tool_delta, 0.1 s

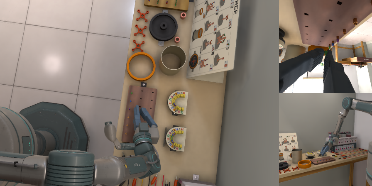R 11 1224 93, -11 60 79, -98 -20 2, 6. Base. Camera 1301, 1 99 13, 100 -1 0

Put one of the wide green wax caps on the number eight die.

R474460501497500498501 B500500500
